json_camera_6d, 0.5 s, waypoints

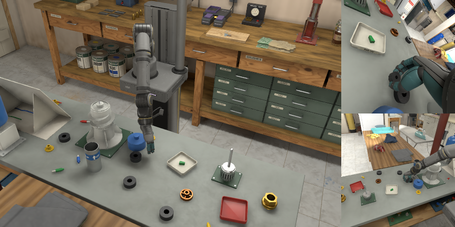R -92 154 1402, -2 75 66, 15 66 -74, 22, tips 13 22 104, 21 57 105, 5 57 105. Base. Camera 1014, 2 -80 -60
{"arm": {"position": [-0.092, 0.154, 1.402], "rotation": [0.989, -0.081, 0.122, 0.145, 0.658, -0.739], "gripper": 0.022, "thumb": [0.013, 0.022, 0.104], "index": [0.021, 0.057, 0.105], "middle": [0.005, 0.057, 0.105]}, "base": [0.000, 0.000, 0.000]}

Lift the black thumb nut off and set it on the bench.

{"arm": {"position": [-0.086, 0.187, 1.422], "rotation": [0.993, -0.053, 0.102, 0.111, 0.661, -0.742], "gripper": 0.007, "thumb": [0.014, 0.030, 0.102], "index": [0.019, 0.052, 0.104], "middle": [0.005, 0.053, 0.104]}, "base": [0.000, 0.000, 0.000]}
